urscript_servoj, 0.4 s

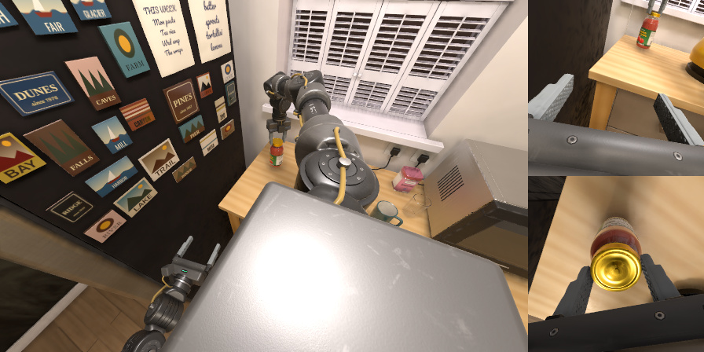R joints 93 73 -119 41 -73 20 108, 363 -793 175, 0 1 -100, -73 -68 -1, 59. L joints 43 8 -106 83 20 2 -133, 396 -204 94, 19 -97 -12, -98 -20 0, 100. Torso joints 935. Camera 86 -74 731, 30 -61 -73, -90 -44 0
servoj([1.6171, 1.2770, -2.0685, 0.7164, -1.2697, 0.3509, 1.8794]) # right
rq_move(118) # right
servoj([0.7555, 0.1375, -1.8552, 1.4479, 0.3425, 0.0309, -2.3291]) # left
rq_move(23) # left
set_torso([0.935])

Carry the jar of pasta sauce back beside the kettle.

servoj([1.5526, 1.2503, -2.0702, 0.6682, -1.2235, 0.3924, 1.8912]) # right
rq_move(140) # right
servoj([0.7526, 0.1375, -1.8561, 1.4420, 0.3447, 0.0376, -2.3299]) # left
set_torso([0.937])
